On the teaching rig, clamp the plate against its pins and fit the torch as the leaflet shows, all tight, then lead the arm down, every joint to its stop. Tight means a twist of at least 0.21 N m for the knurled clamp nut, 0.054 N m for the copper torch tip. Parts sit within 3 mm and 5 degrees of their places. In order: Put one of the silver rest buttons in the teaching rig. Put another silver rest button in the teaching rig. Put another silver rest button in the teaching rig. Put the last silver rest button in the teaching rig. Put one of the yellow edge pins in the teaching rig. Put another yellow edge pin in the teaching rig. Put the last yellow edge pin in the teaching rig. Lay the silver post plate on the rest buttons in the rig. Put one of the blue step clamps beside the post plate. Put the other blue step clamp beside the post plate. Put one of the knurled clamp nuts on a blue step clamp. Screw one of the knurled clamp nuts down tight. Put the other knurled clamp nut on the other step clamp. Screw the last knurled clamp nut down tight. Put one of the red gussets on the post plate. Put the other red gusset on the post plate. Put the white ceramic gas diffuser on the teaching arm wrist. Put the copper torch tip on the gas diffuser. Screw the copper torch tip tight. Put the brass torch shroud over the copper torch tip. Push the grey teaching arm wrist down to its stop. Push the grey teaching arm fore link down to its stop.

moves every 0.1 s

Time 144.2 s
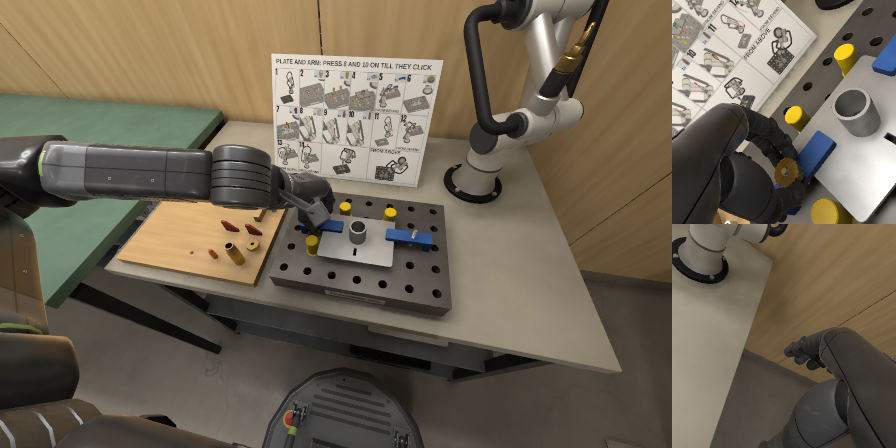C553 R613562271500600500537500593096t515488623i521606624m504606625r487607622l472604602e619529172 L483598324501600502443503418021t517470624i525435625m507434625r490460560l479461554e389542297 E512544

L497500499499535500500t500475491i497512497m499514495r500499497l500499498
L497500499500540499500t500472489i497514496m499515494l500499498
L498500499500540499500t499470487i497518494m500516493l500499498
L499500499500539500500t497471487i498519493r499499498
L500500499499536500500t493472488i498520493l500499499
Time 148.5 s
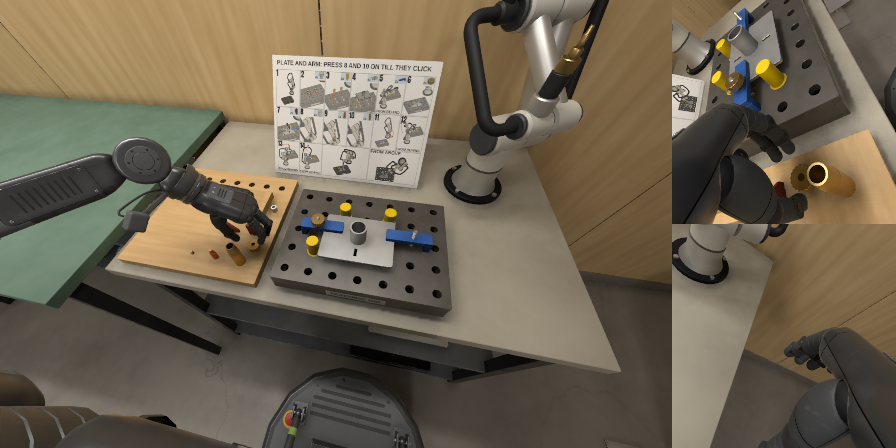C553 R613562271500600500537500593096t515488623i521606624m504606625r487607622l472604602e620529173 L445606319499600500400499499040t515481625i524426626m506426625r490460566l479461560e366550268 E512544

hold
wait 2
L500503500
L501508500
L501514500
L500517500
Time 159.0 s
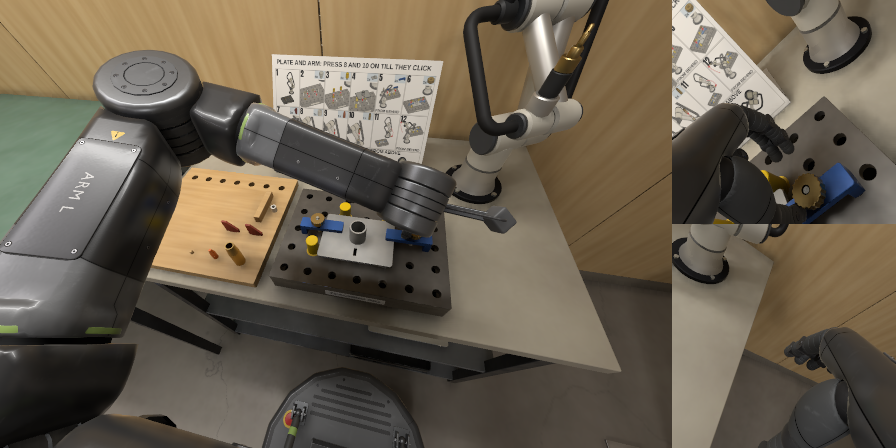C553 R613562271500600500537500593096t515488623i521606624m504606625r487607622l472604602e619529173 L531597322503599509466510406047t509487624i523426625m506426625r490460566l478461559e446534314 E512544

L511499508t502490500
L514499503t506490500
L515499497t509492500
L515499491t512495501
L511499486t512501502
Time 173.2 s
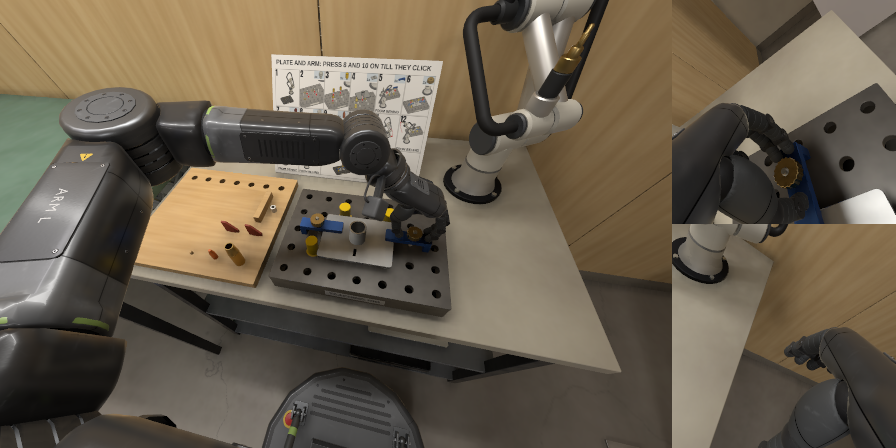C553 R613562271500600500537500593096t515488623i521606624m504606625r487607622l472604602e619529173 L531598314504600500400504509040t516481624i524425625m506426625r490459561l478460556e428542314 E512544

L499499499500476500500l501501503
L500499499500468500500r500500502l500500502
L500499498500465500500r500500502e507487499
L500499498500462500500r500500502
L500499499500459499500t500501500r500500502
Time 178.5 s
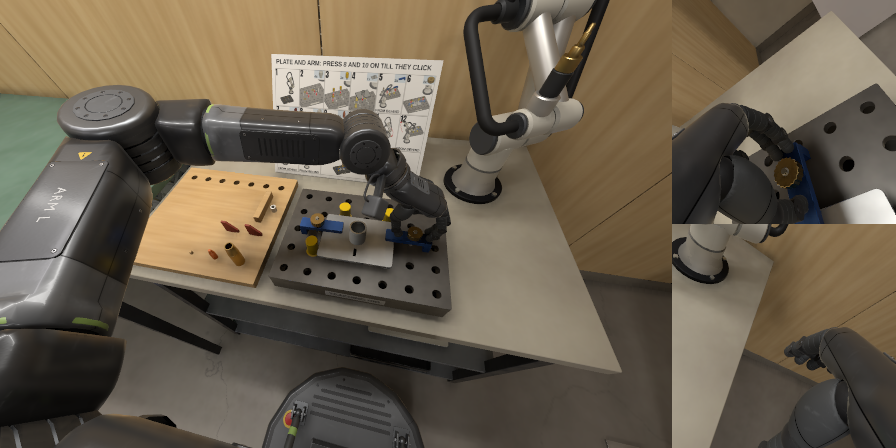C553 R613562271500600500537500593096t515488623i521606624m504606625r487607622l472604602e619529172 L531598314504600499401504510043t514483624i523424625m506425625r490459562l478461556e428542314 E512544

L499499499500485501500t500498500i500502500r500500502l501500503
L500499498500473500500r500500502l500500502
L500499498500467500500r500500502l500500502e503490499
L500499498500463500500e505516503
L500500499500457500500r500501501e513536505
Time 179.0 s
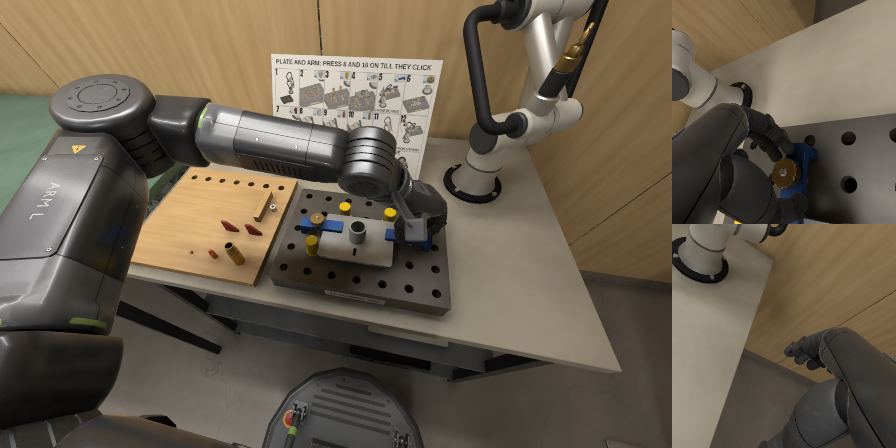C553 R613562271500600500537500593096t515488623i521606624m504606625r487607622l472604602e619529173 L531598313502600500408502461040t515481624i523426625m506426625r490459565l478461559e429539314 E512544

L501499501501455500500r500501501e522532505
L501497501501468500500
L500498500501486500500
hold
hold
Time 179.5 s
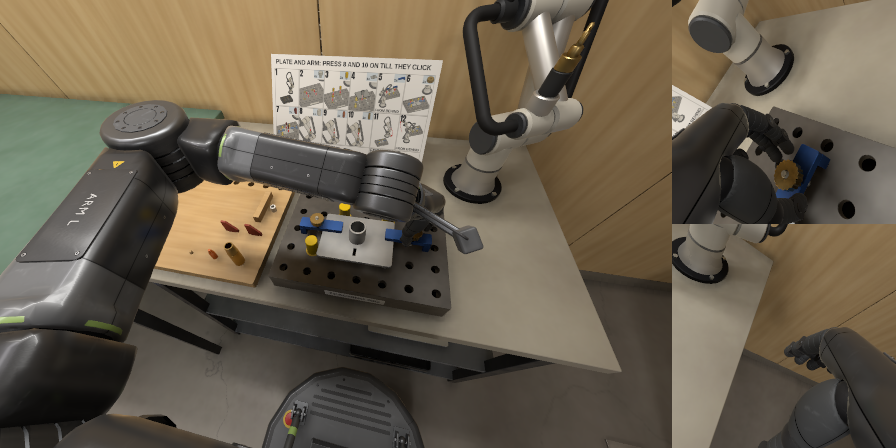C553 R613562271500600500537500593096t515488623i521606624m504606625r487607622l472604602e619529173 L532598314502600502428503430040t515481624i523426625m506426625r490460566l478461559e435547315 E512544

hold
hold
Lt500499500i500501500m500502500
Lt500493500i500506500m500508500
Lt500489500i500511500m500512500
Lt500489500i500511500m500511500
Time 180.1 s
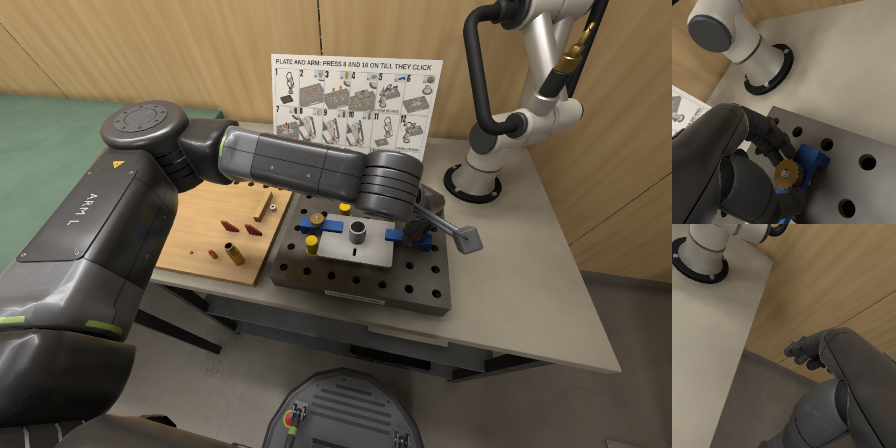C553 R613562271500600500537500593096t515488623i521606624m504606625r487607622l472604602e619529173 L532598314502600502428503430025t515474624i524434625m506433626r490460566l478461559e435547315 E512544

Lt500492500i500504500m501500500
Lt501497499m500503498
Lt502483495i499506498m500510496r500500498l501500498
Lt503472489i498513495m499517493r500500497
Lt502477492i498511497m499514495l501500497
L498500499t502477492i498512497m499515495r500500497
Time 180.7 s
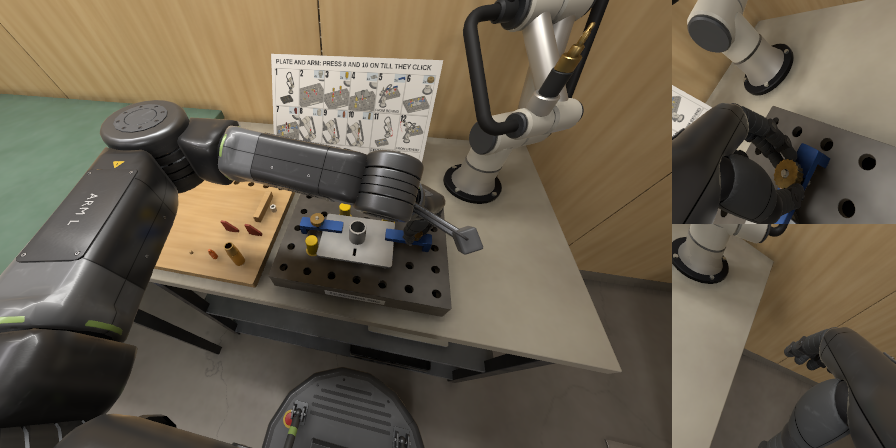C553 R613562271500600500537500593096t515488623i521606624m504606625r487607622l472604602e619529173 L532598314502600502428503431021t515471624i523436625m506434625r490460563l479461557e435547315 E512544

L496500499500502500500r500500497l501500498
L496500499499514500500l500500498
L496501500499529500500t502475491i499514495m499517493r500500497l500500498
L496501500499539500500t501472489i498516494m499518492l500500498
L496500500500542500500t499470488i498517494m500518492r500499497l500499498
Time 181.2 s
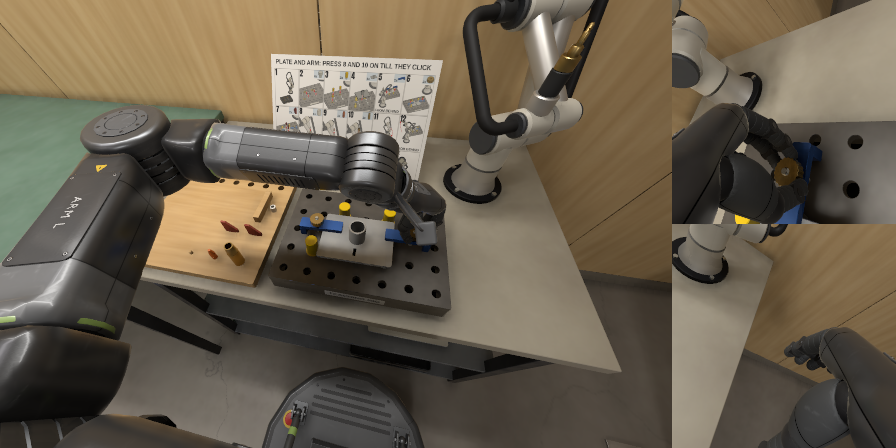C553 R613562271500600500537500593096t515488623i521606624m504606625r487607622l472604602e619529173 L531598314502600501409503458019t521469624i524435625m504435625r490460559l479461554e429548315 E512544

L497500500500542499500t495472488l500499498
L497500500499540499500t491474489i497519494
L498499499499529499500
Lt487475490m501513494r500499499l500499499
hold
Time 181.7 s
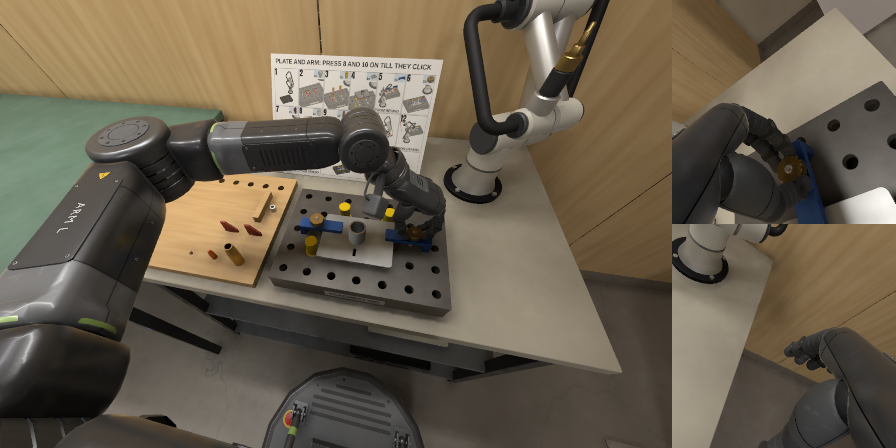C554 R613562271500600500537500593096t515488623i521606624m504606625r487607622l472604602e619529172 L531598315503600500400504509018t526468623i523432626m505439625r490459557l478459551e427551314 E512544

Lt484477490i498520493m501510495l500499499
Lt483478490r499499499
Lt494488496i500511497m501506498r500499500
Lt500498500i500501500m500501500r500500501
Lt501500500i500499500m500499500r500501500
Lt500501500i499499500m500498500r500501500
L498500495t499502500i500499500
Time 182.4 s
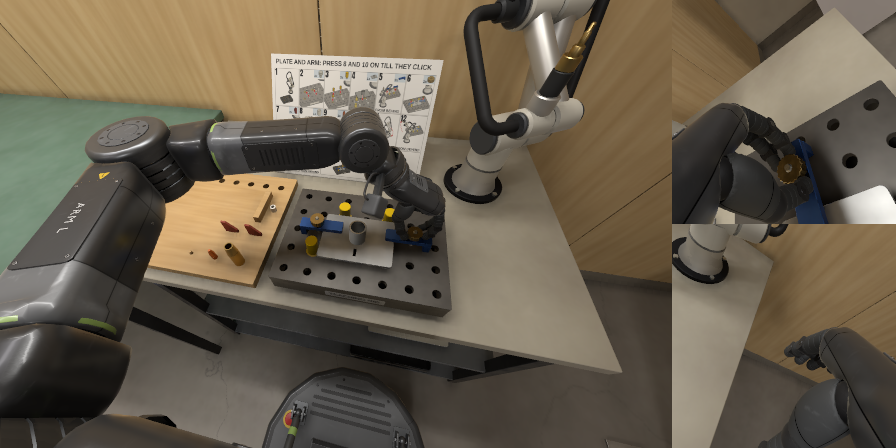C553 R613562271500600500537500593096t515488623i521606624m504606625r487607622l472604602e619529172 L531598315503600500400503509022t526470624i523429626m504436625r490459556l478458551e427551314 E512544

Lt500503500i500499500m500498500
Lt496508500i500494499m501491499r500500502l500501503
Lt493509501i500493499m501488500r500501506
Lt492507501i501496499m502489499l501502506
Lt494504501i501501500m502496501
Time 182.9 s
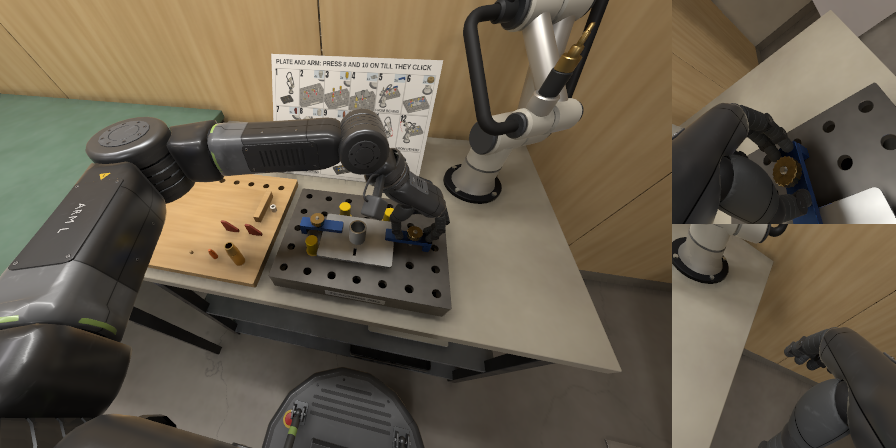C553 R613562271500600500537500593096t515488623i521606624m504606625r487607622l472604602e619529173 L531598314503600499401503510041t519479624i523423625m505423625r490460562l478460556e428552314 E512544

Lt496502500m501501500r500500502l500500503
Lt496501500i500502500r500500502l500500502
Lt496501500i500501500m500502500r500500502l500500502
Lt497501500r500500502
Lr500500502
L499498500t499498500i500502500m500502500l501500501
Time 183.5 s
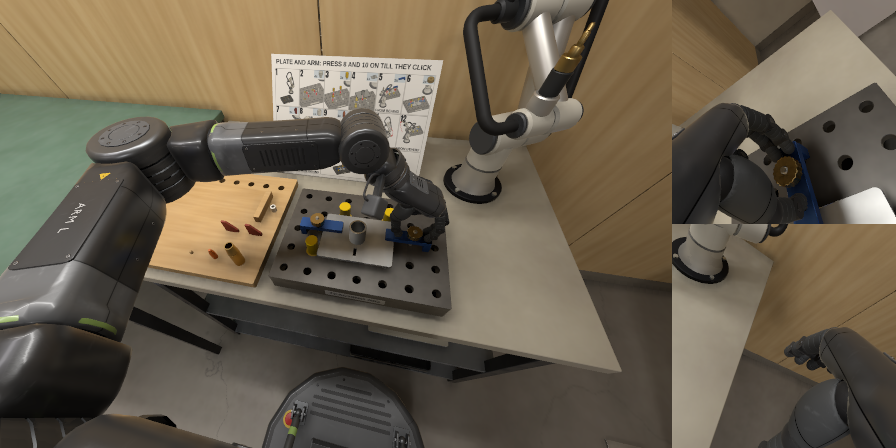C553 R613562271500600500537500593096t515488623i521606624m504606625r487607622l472604602e619529173 L531598314503600499401503510040t514481624i524425625m506426625r490460566l478461559e428552314 E512544

L499491500t500492500i500508500m500507500
L498482500t501488500i500512500m500512500
L488475501500495500500t501495500i500504500m500504500e488483498
L474473503500488500500t502487497i499506498m500506498r500500498l500500499e474478494
L455480506500479500500t502476491i498512496m500512495r500500497l500500497
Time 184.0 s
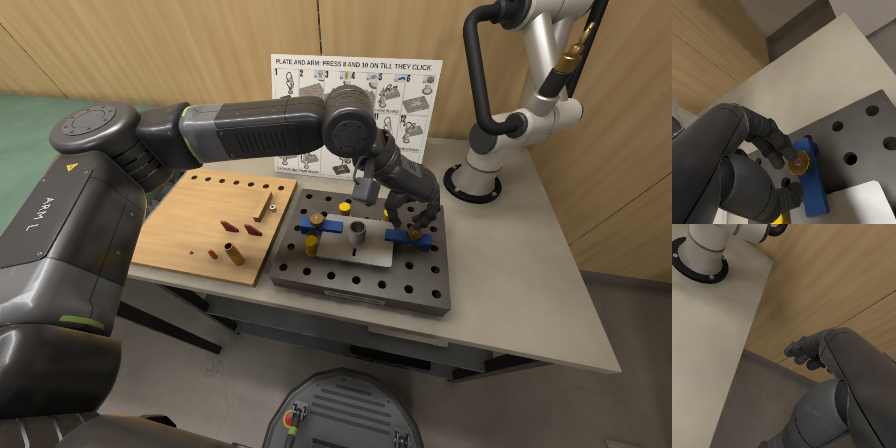C553 R613562271500600500537500593096t515488623i521606624m504606625r487607622l472604602e619529173 L524589315503600500400503499015t516466623i523436625m506436624r490460565l479461559e422546313 E512544

L441489509500472500500t504467486i498518494m499517493
L435497510500468499500t499507503i501499502m500500502r500500502l500500501
L433498510501467499500t499514505i501494502m500494503r500500502l500500502
L434499510500468500500t499512505i500496502m501495503r500500499l500500499e447498467
L434499510500468501500t499506502i500499501m501498501r500500501l500500501e450499464
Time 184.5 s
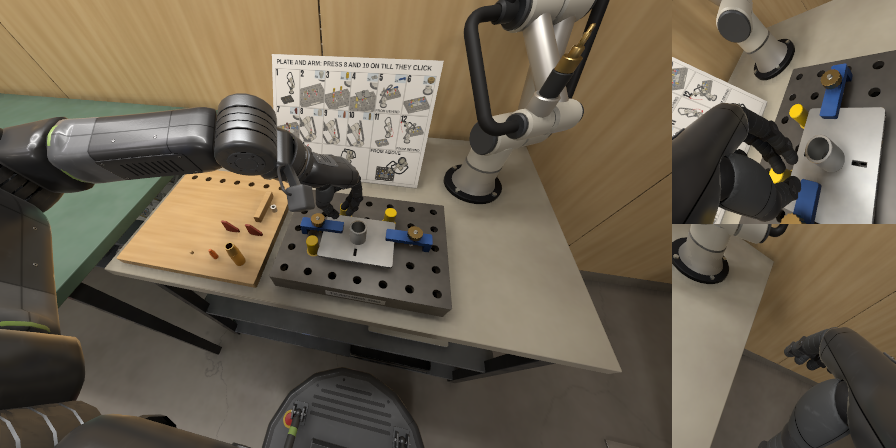C553 R613562271500600500537500593096t515488623i521606624m504606625r487607622l472604602e620529172 L492587320504600502416505447010t515464623i523439625m506440624r490460564l479461558e393543300 E512544

L434499510500468501500e454499461
L433499511500468500500
L433499511500468500500t500501500
L433501511500467501500
L436507511500468501500
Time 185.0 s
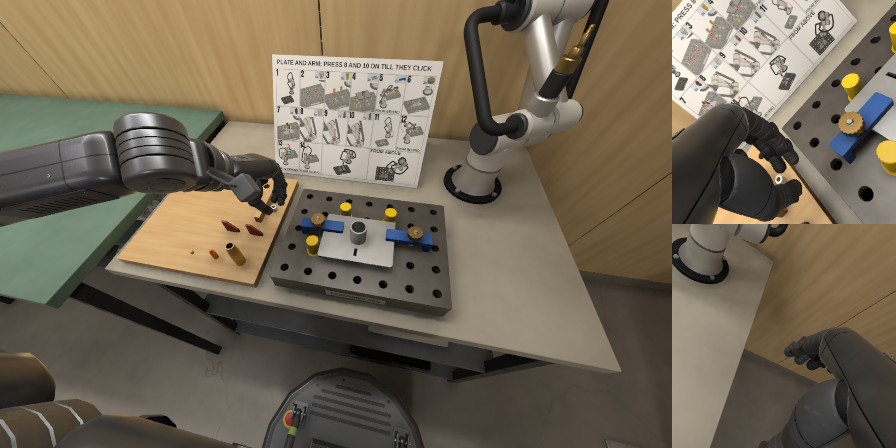C553 R613562271500600500537500593096t515488623i521606624m504606625r487607622l472604602e620529173 L458587326503600505458505410013t515467624i524439626m507439625r490460566l479461560e373545279 E512544

L441515510500471501500
L459526507500480501500
L479534504500490501500
L494531502
L499523501
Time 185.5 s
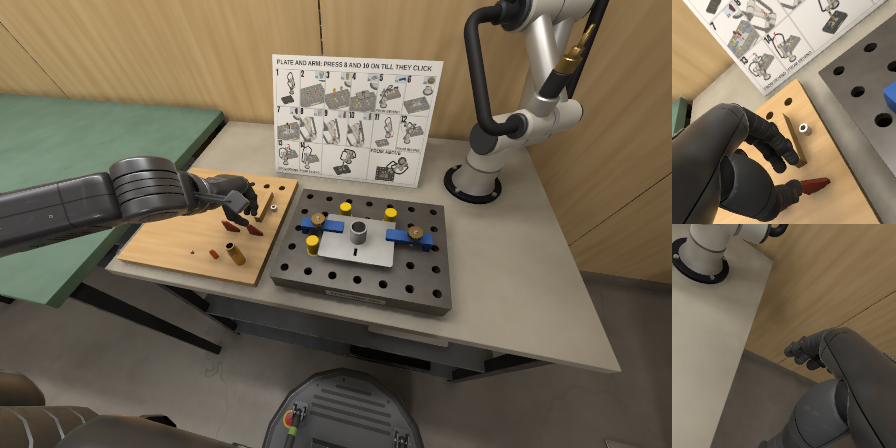C553 R613562271500600500537500593096t515488623i521606624m504606625r487607622l472604602e620529173 L444601329501600505480505402013t515467624i524439626m507439625r490460566l479461560e366549269 E512544

L500511501
L500504500
hold
hold
L500505499
L501510498
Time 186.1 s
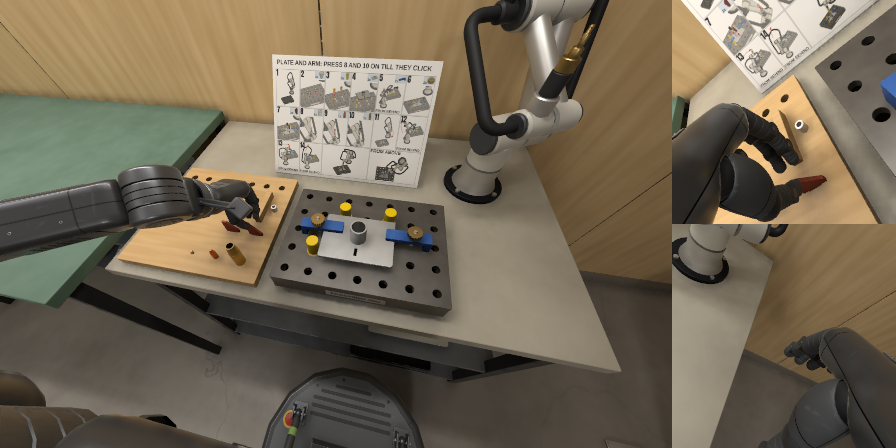C553 R613562271500600500537500593096t515488623i521606624m504606625r487607622l472604602e620529173 L444603328501600505480505402013t515467624i524439626m507439625r490460566l479461560e367550269 E512544

L501518498499500500500
L500521499
L500518500
L500511500
hold
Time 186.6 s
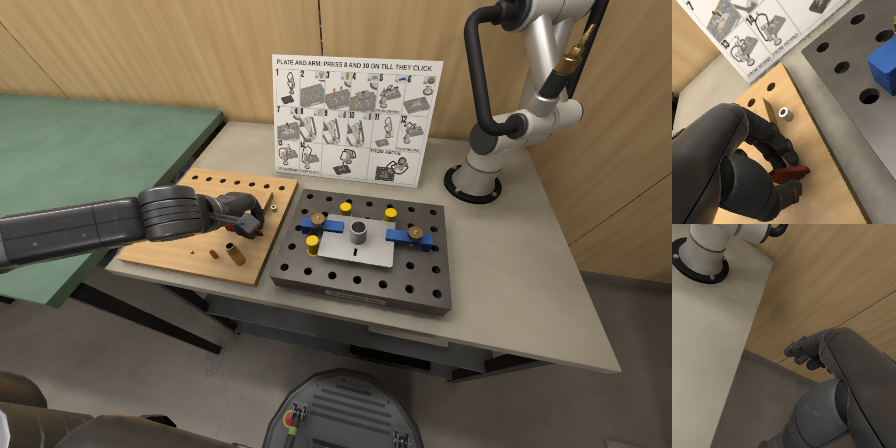C553 R613562271500600500537500593096t515488623i521606624m504606625r487607622l472604602e620529173 L444612328501600504480504402013t515467624i524439626m507439625r490460566l479461560e367552270 E512544

hold
hold
Lt500496500i500506499m500504500
hold
Lt500496500i500506500m500505500
Lt500496500i500504500m500505500
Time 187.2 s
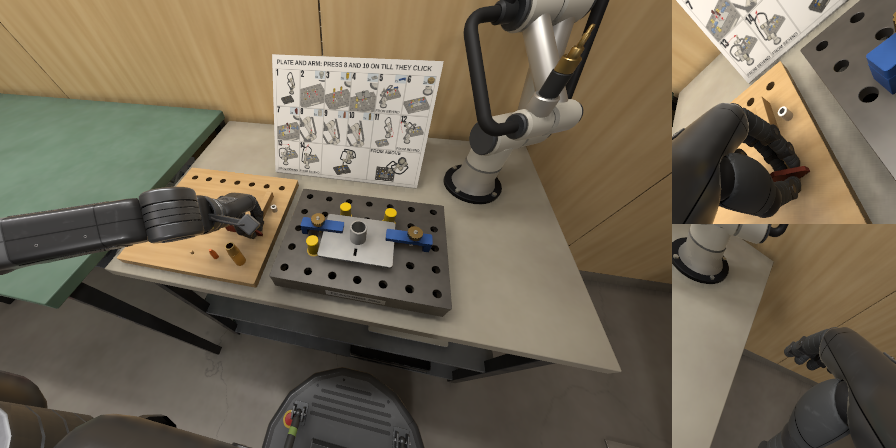C553 R613562271500600500537500593096t515488623i521606624m504606625r487607622l472604602e620529173 L444612328501600505480505402005t515464624i524444625m507443625r490460566l479461560e367552270 E512544

Lt500496500i500504500m500505500
Lt500501500i500499500m500502500
Lt501494498i499503499m499502499r500500499l500500499
Lt501487495i498506497m499504497r500500497l500500497
Lt502482494i498509497m499507496l501500497
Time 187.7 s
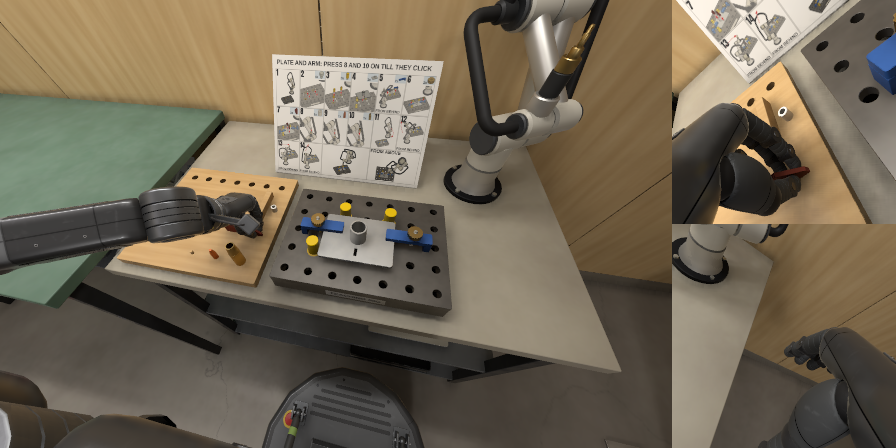C553 R613562271500600500537500593096t515488623i521606624m504606625r487607622l472604602e620529173 L444612328501600505480505402002t515463624i524446626m506446625r490460566l479461559e367552270 E512544

Lt502484494r500500497
L500497500r500500497l501499498
L500493500i498509496m499508496l500500498
L500484500r500500497l500500498
L500474500r500500497l500500498e498490498
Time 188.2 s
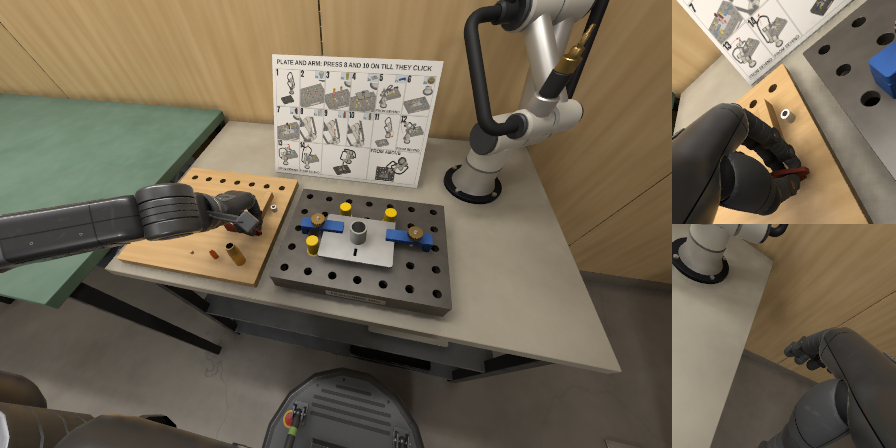C553 R613562271500600500537500593096t515488623i521606624m504606625r487607622l472604602e620529173 L444609328501600505480505402000t515461624i523447625m505446625r491460561l479460555e367552269 E512544

L501461500
L502449500500502500500r499499497l500499498
L512448496500510500500
L528456490500523500500
L544471484500534500500t501485494r500499499l500499499
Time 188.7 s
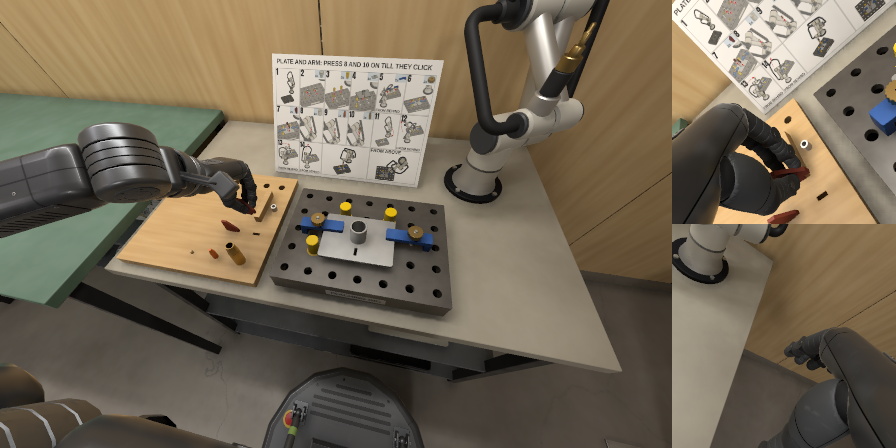C553 R613562271500600500537500593096t515488623i521606624m504606625r487607622l472604602e620529173 L450587326501600505466505406000t515461624i523447625m505446625r490459557l478459552e367546270 E512544

L552486481499541500500
L556496480499544500500
L556500480500544499500r500499499e523494533
L557500480500545499500e530493538
L557500480500545499500
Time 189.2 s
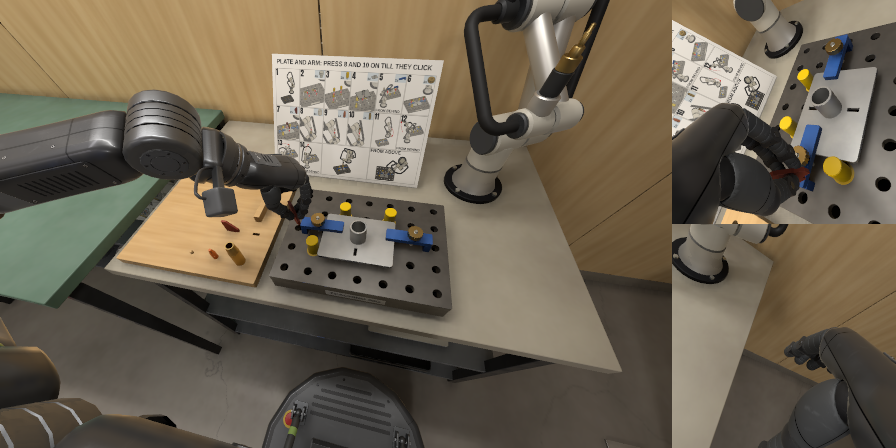C553 R613562271500600500537500593096t515488623i521606624m504606625r487607622l472604602e620529173 L477583315503600503411504454000t514461624i523447625m505446625r490458556l478458551e378543286 E512544

L557503480499545499500
L556507480499544499500
L546515483499536499500
L527525490500522499500
L511528495500510499500e512513508
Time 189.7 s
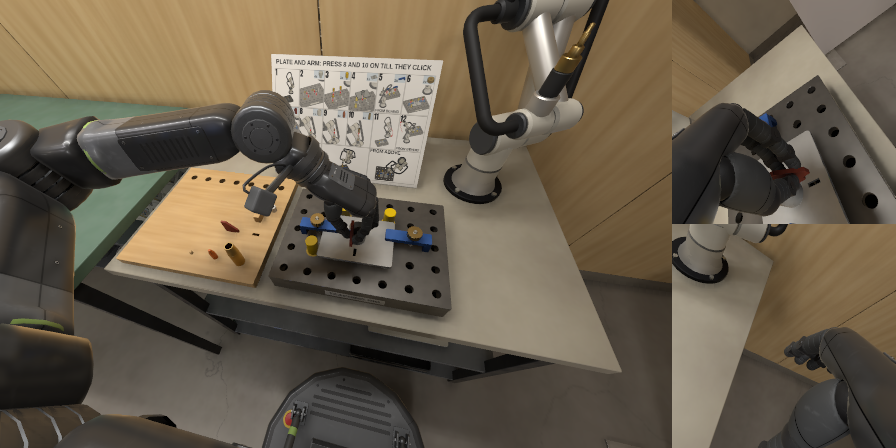C553 R613562271500600500537500593096t515488623i521606624m504606625r487607622l472604602e619529172 L501589307504600499402504517000t514461624i523447625m505446625r490458556l478458551e398547304 E512544

L502522498
L499512499
hold
hold
hold
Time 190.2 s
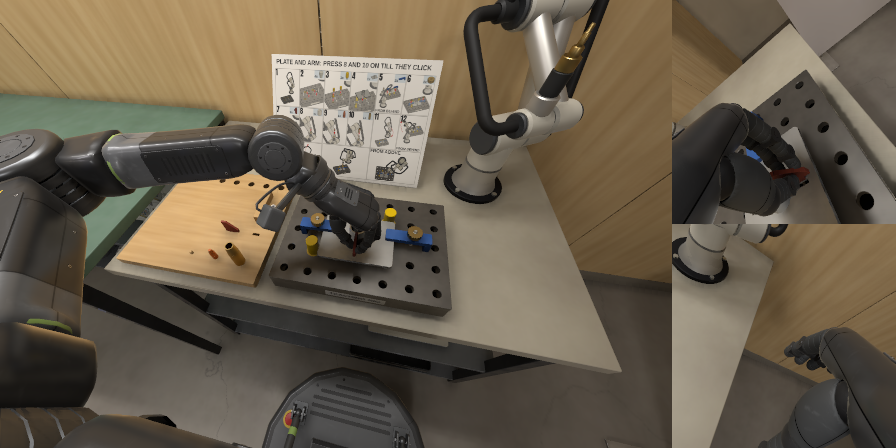C553 R613562271500600500537500593096t515488623i521606624m504606625r487607622l472604602e619529172 L502596306505600499402505520000t514461624i523447625m505446625r490458556l478458551e400549304 E512544

hold
L500501501502499505500
L502503501503499509500
L503503501503499510500
L502503501502499508500
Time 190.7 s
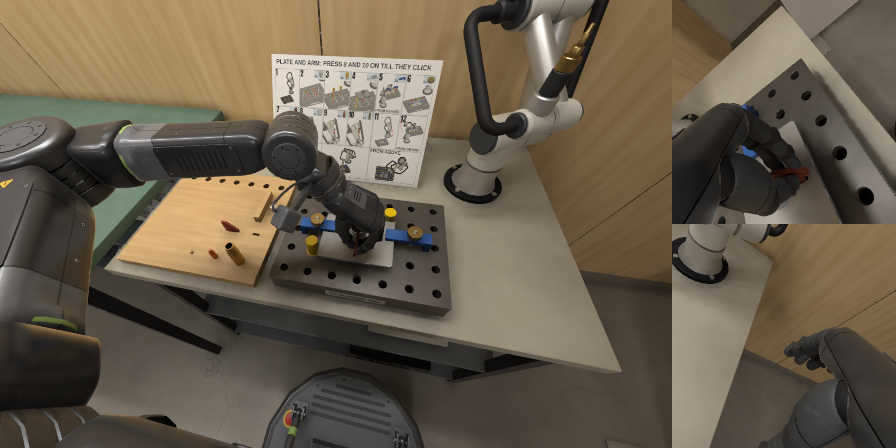C553 R613562271500600500537500593096t515488623i521606624m504606625r487607622l472604602e619529172 L502597307494600502402493518000t514461624i523447625m505446625r490458556l478458551e404547307 E512544

L501502500
L500502499
hold
L501501499
hold
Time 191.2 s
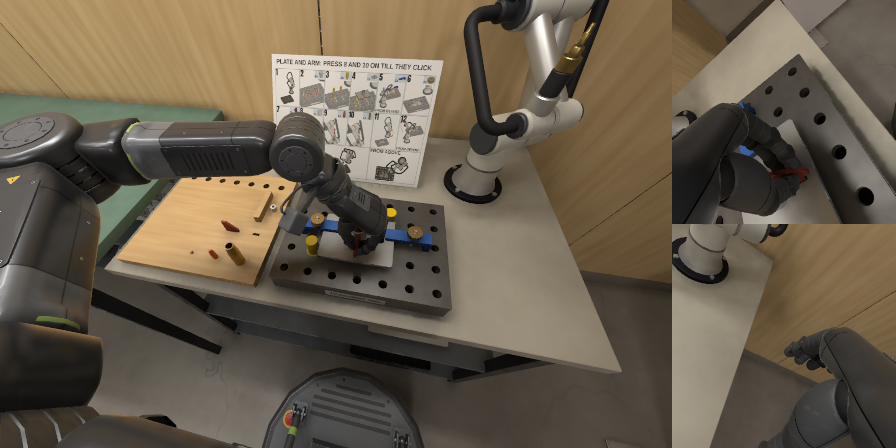C553 R613562271500600500537500593096t515488623i521606624m504606625r487607622l472604602e619529173 L503598307491600502402491518000t514461624i523447625m505446625r490458556l478458551e406546308 E512544

L501500500
L498500500500500496500
L496500500499500493500
L495500500499500494500
hold
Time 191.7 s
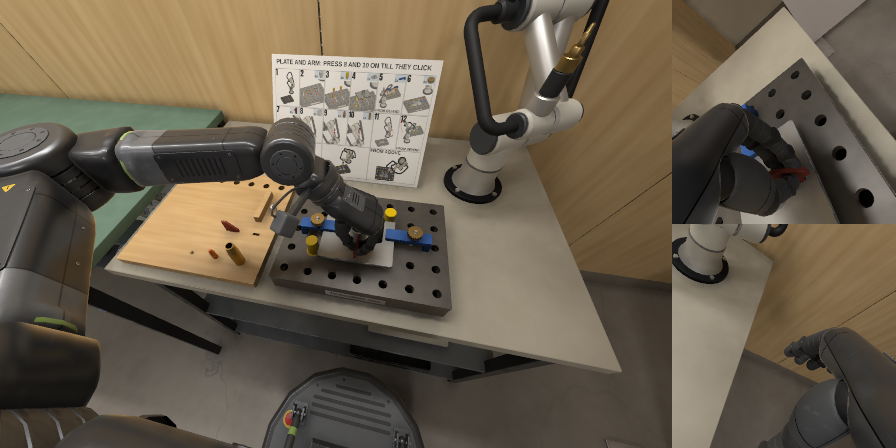C553 R613562271500600500537500593096t515488623i521606624m504606625r487607622l472604602e620529173 L503598307498600501402498518000t514461624i523447625m505446625r490458556l478458551e403548306 E512544

hold
hold
L498500501500500497500
L496502501499500495500
L496503500499500496500
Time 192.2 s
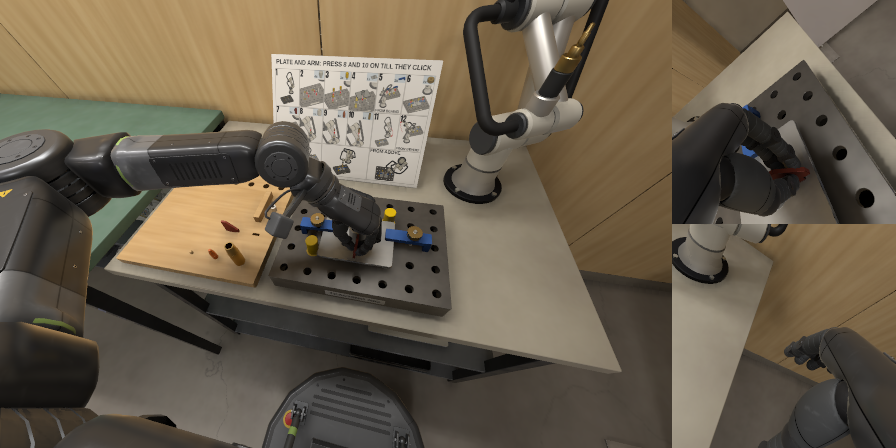C553 R613562271500600500537500593096t515488623i521606624m504606625r487607622l472604602e619529173 L502599307502600501402502518000t514461624i523447625m505446625r490458556l478458551e401550305 E512544

L497503500
hold
L499501500
Lt500485495r500499500l500500499
hold
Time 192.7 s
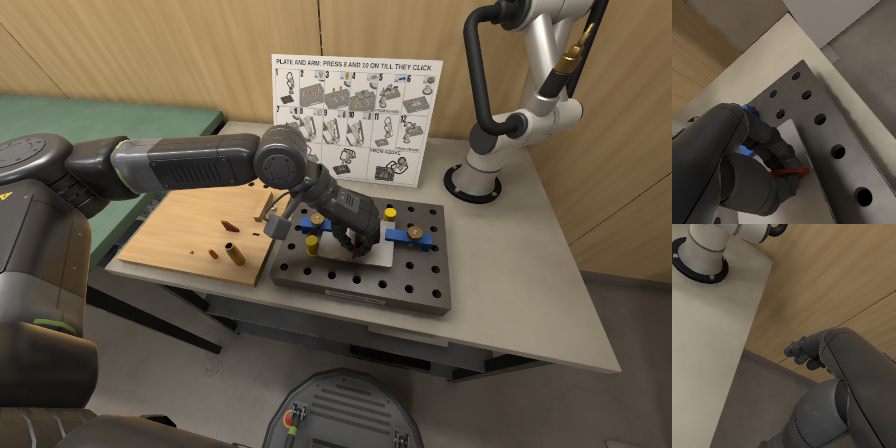C553 R613562271500600500537500593096t515488623i521606624m504606625r487607622l472604602e619529173 L502600307503600501402503518000t514461624i523447625m505446625r490457556l478458551e400551305 E512544

hold
L499499500t500492498i499504499m500504498
Lt501500500i500500501m500501500r500501500l500500501
L499498500t500501500i500499500m500499500
L499496500t500501499i500499499m500498499
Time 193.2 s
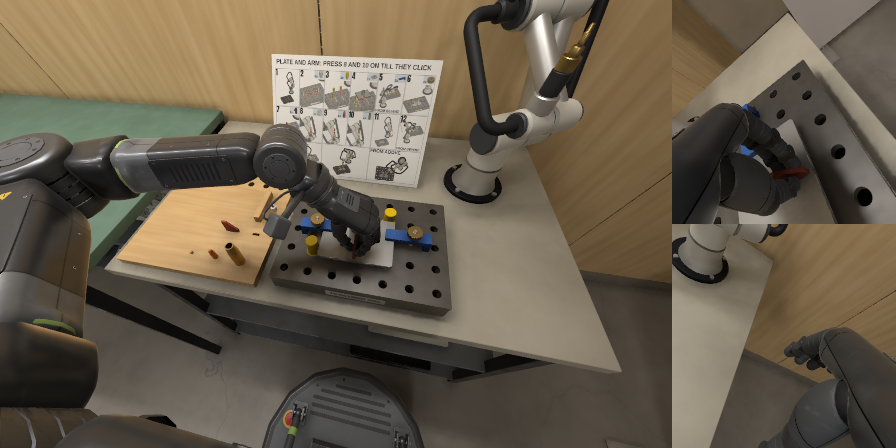C553 R613562271500600500537500593096t515488623i521606624m504606625r487607622l472604602e619529172 L502599307503600501402503518003t514463624i523445626m505445625r490458556l478458551e400551305 E512544

L499492500t500502499i500497499m500498499
L499487500t500502500m500497500
L495478501500498499500t500503500i500497500e495487497
L489472503500493499500t500502500i500496500m500497500r500501503l501502502
L471476509500483500500r500501504l500501503
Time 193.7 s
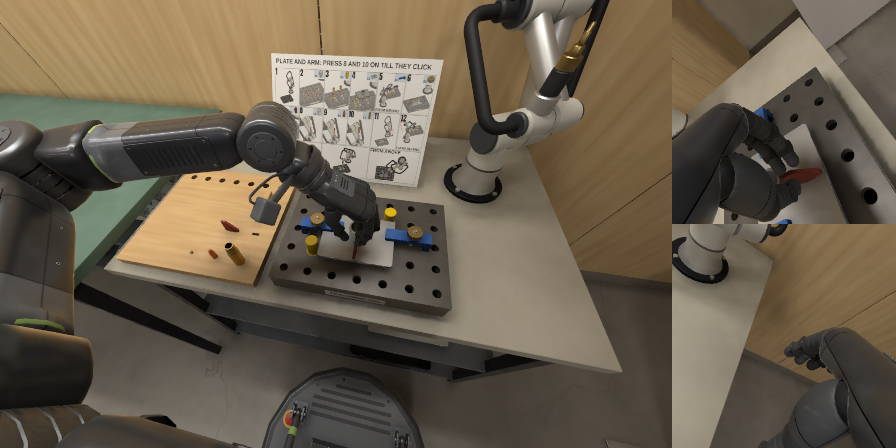C553 R613562271500600500537500593096t515488623i521606624m504606625r487607622l472604602e619529172 L500591307503600501401503514009t514466624i523442625m505441625r490458557l478459552e398546303 E512544

L454484514500472500500m501498500l501501505
L443492518500466499500t501501501r500501506l501501503
L440497518500464499500l501500502
L440499519500464500500r500501504l500500502
L441500519500463500500r500500502l500500502
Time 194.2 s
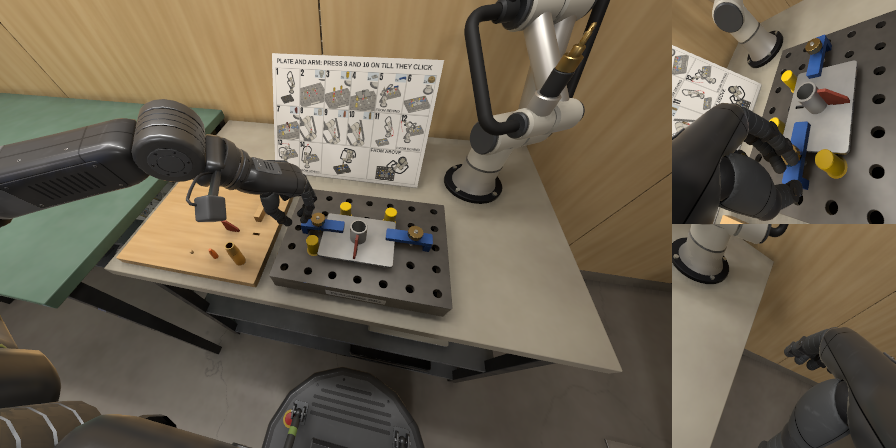C553 R613562271500600500537500593096t515488623i521606624m504606625r487607622l472604602e620529173 L471587317504600503412504453013t515467625i523439625m506440625r490460565l478460557e375545283 E512544

L441499520500463500500
L440500520500463500500r500500501l500500501
L441500520500464500500l500500501
L442501520500464500500
L444508519500466500500
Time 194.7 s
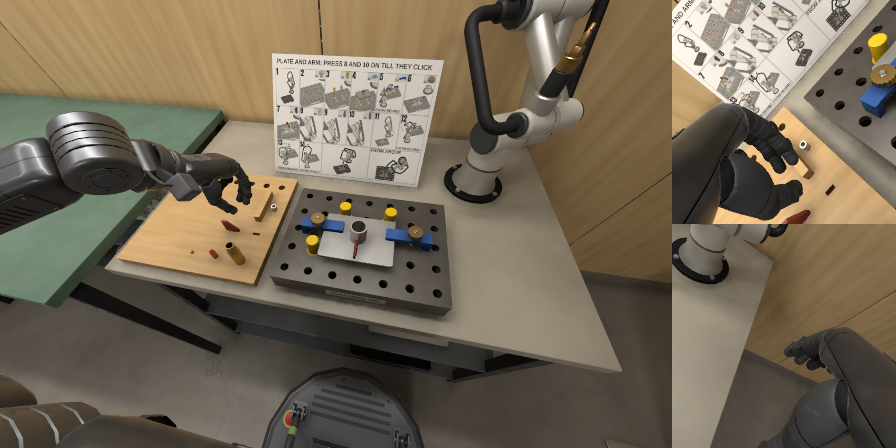C553 R613562271500600500537500593096t515488623i521606624m504606625r487607622l472604602e620529173 L441587327503600505458505410013t515467625i523439625m506440625r490460566l478460559e364548262 E512544

L450518517500469500500
L468529511500480501500
L485534506500491501500
L497529502
L500520501
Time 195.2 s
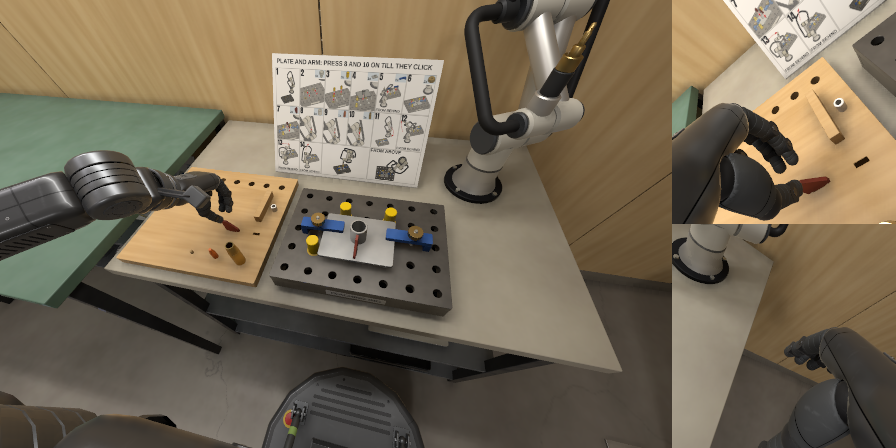C553 R613562271500600500537500593096t515488623i521606624m504606625r487607622l472604602e620529173 L429601331501600505481505402013t515467625i523439625m506440625r490460566l478460559e362550256 E512544

L501510500500500500500
hold
hold
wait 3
L501500501
hold
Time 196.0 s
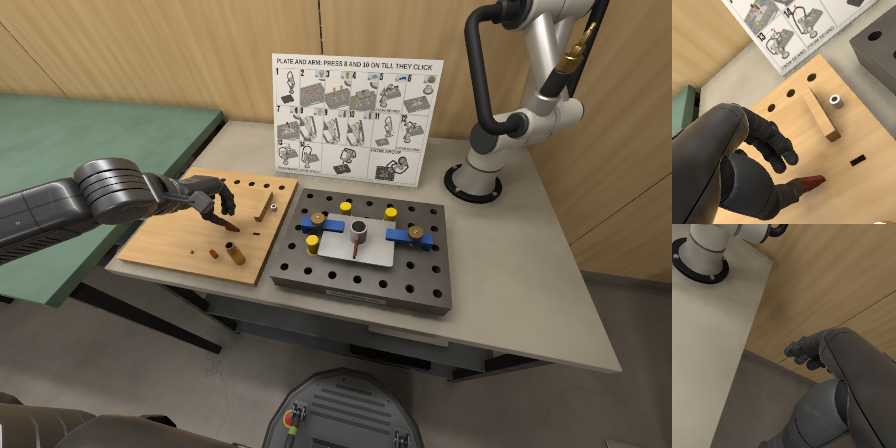C553 R613562271500600500537500593096t515488623i521606624m504606625r487607622l472604602e620529173 L430603331501600505481505402013t515467625i523439625m506440625r490460566l478460559e362550256 E512544

hold
hold
L500504500
L500510499
L500517499
L500520499
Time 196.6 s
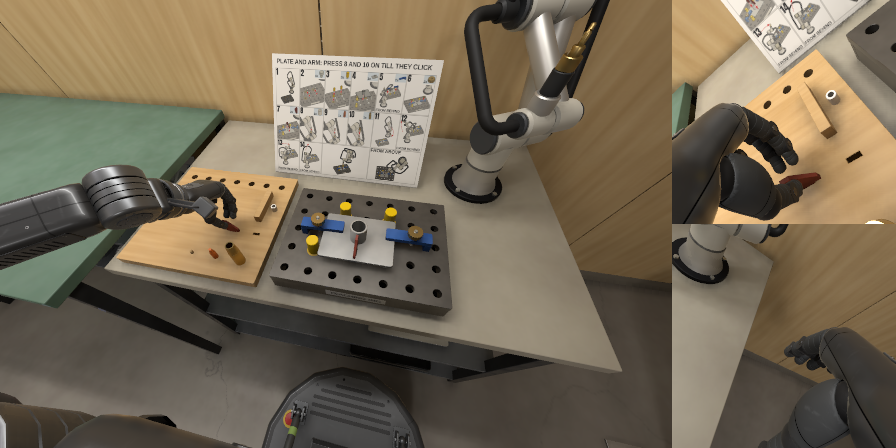C553 R613562271500600500537500593096t515488623i521606624m504606625r487607622l472604602e620529173 L430606331501600505481505402013t515467625i523439625m506440625r490460566l478460559e362550256 E512544

L499517500500500501500
L500510500
L500504500
hold
hold
Lt500496500i500501501m500502501
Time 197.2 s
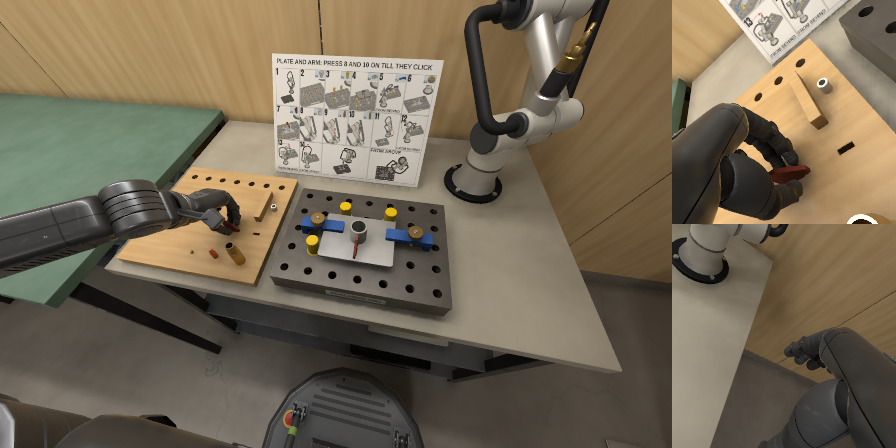C553 R613562271500600500537500593096t515488623i521606624m504606625r487607622l472604602e620529173 L430612331500600505481505402013t515467625i523439625m506440625r490460566l478460559e362551257 E512544

Lt500494500i500504501m500504501
Lt500494500m500505500
Lt500494500i500507500m500506500
Lt500495500i500507500m500506500
L500496501t500496499i500503499m500502499
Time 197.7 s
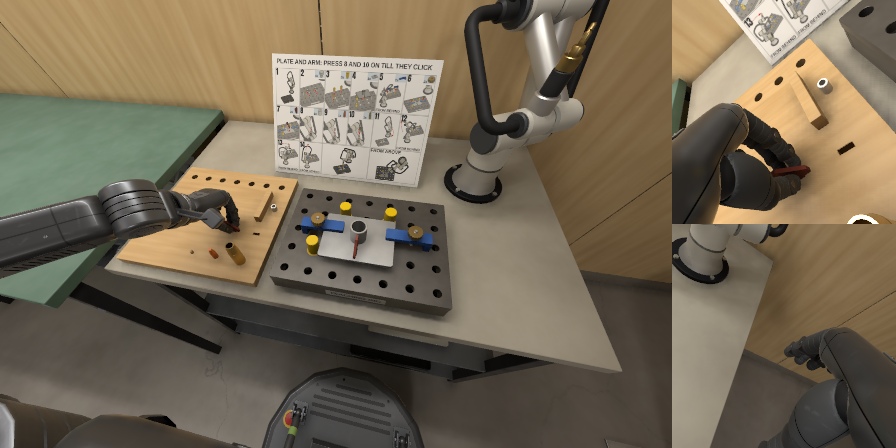C553 R613562271500600500537500593096t515488623i521606624m504606625r487607622l472604602e620529173 L430611331500600505481505402002t515462625i524445627m507445627r490460566l478460559e362551257 E512544

L500490500t501489496i499505497m499504497r500499498l501500499
L500479500t502482492i498507495m499506495r500500497l501500497
L500468500t502481492i498507496m499508496
L502456500t502481493i498509497m500510496r500500497
L506448500499497500500t502483494i498510497r500500497l500500498
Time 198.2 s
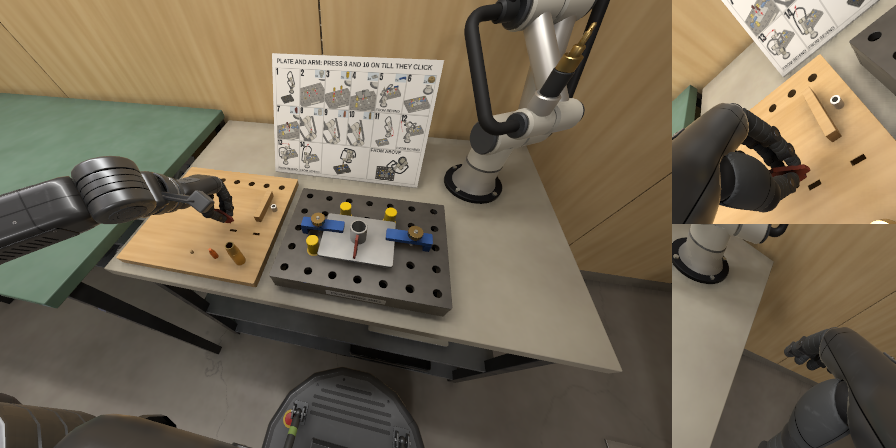C553 R613562271500600500537500593096t515488623i521606624m504606625r487607622l472604602e620529173 L430602331500600505481505402000t515459624i524444626m506445625r491460563l479460556e362550256 E512544

L522452499499487500500i498511496m499510495l500500498
L540461498499477500500t502482493r500500497l500499498
L555478497500469500500e545488584
L562491497500464500500r499499497l500499498e564481592
L565498496500462501500e583469588
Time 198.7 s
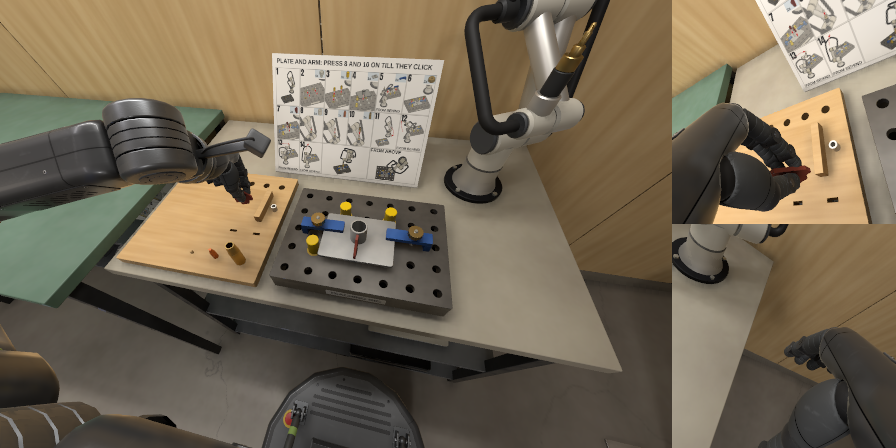C553 R613562271500600500537500593096t515488623i521606624m504606625r487607622l472604602e620529173 L450583329500600504521504402000t515460625i524446626m506445626r490460559l479459553e378545286 E512544

L565500495500462501500e596459572
L565500495501462502500r500499499l500499498e602451553
L564499495501462501500e604452533
Re500500501 L563499494500461501500e602455515
L562500494500462500500r500499499e599462501
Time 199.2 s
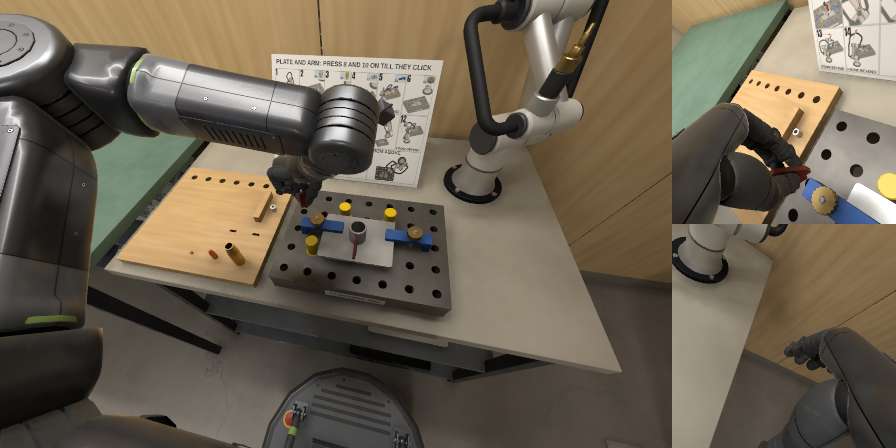C553 R613562271500600500537500593096t515488623i521606624m504606625r487607622l472604602e619529173 L482584327495600503577505436000t515460625i524446626m506445626r490458557l478458551e427523310 E512544

L560503495501463500500e592472491
L555509495501466500500e582485486
L539519496500476499500e561499489
L520526498500488499500e532509496
L505525499e513517504
